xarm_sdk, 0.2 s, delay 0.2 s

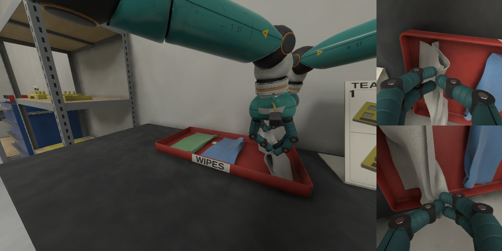R 699 -263 99, 34 7 -94, 43 87 22, 0, tips 0 -1 143, 12 8 146, -12 11 145. L 527 -184 91, 17 -25 -95, 42 89 -16, 0, tips 0 4 142, 12 -12 146, -12 -12 146. Base. Head 5 15. Camera 201 8 234, 96 8 -26, 9 -100 0
right.set_servo_cartesian([699.2, -263.3, 98.8, 166.6, 15.7, 149.9])
right.set_gripper_position(0)
right.move_thumb(0.0, -1.1, 143.4)
right.move_index(11.5, 8.0, 146.5)
right.move_middle(-11.5, 11.3, 144.8)
left.set_servo_cartesian([527.4, -184.5, 91.0, -170.8, 14.7, 157.1])
left.set_gripper_position(0)
left.move_thumb(0.0, 4.4, 142.3)
left.move_index(11.5, -11.7, 145.6)
left.move_middle(-11.5, -11.6, 145.6)
base.move(0.0, 0.0, 0.0)
head.move(5.0, 15.0)

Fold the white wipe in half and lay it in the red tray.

right.set_servo_cartesian([711.1, -242.7, 117.5, 164.4, 17.6, 148.4])
right.move_thumb(0.0, 16.9, 132.6)
right.move_index(11.5, -10.6, 137.4)
right.move_middle(-11.5, -1.9, 139.1)
left.set_servo_cartesian([539.0, -165.2, 111.4, -173.1, 14.1, 156.5])
left.move_thumb(0.0, -10.5, 134.0)
left.move_index(11.5, 2.5, 139.0)
left.move_middle(-11.5, 4.1, 138.6)
